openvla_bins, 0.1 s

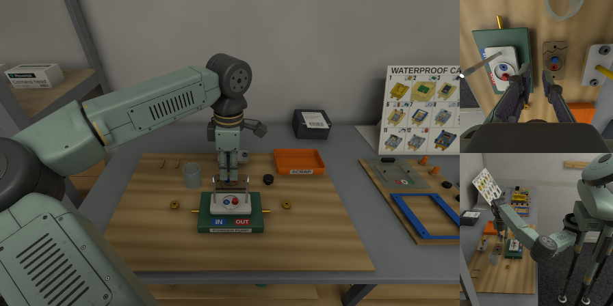R -2 45 567, 0 78 62, 6 -62 78, 20. Base. Head 0 39. Camera 1357, 0 -78 -63

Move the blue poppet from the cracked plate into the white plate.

127 127 138 127 135 132 43 128 128 128 128 128
